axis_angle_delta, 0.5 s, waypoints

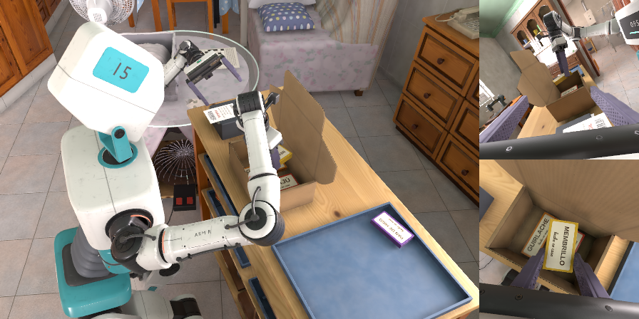R 476 -63 987, 29 10 -95, 35 -94 0, 57. L 456 267 1027, 14 -99 -7, -91 -10 -40, 128. Base. Camera 66 -832 1856, 27 65 -71, 92 -38 0

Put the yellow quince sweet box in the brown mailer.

right position: 0.8 7.1 -3.0; rotation: 0.01 -0.02 -1.00 19.0; gripper: 4.9
left position: 0.0 0.0 0.0
base: 0.0 0.0 0.0
